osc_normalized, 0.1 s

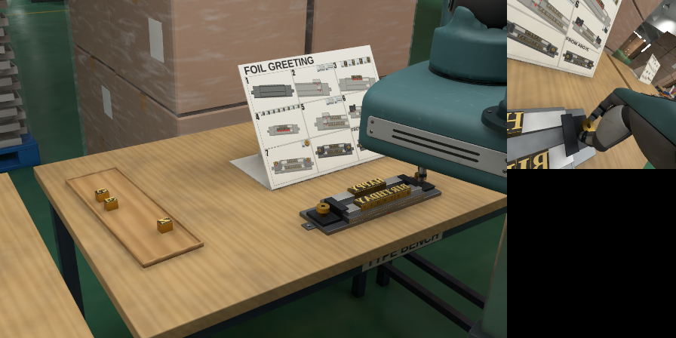R 265 -337 889, 2 1 -100, 46 -89 0, 9, tips 15 30 124, 15 65 125, 6 45 62. Base. Camera -217 787 1450, 60 -67 -43, -74 -67 1

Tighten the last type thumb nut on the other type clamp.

[0.000, -0.002, -0.005, 0.021, -0.058, -0.085, 1.00, 0.000, 0.000, 0.000, 0.000, 0.000, 0.000, 0.000, 0.000, 0.000, 0.000, 0.000, 0.000]
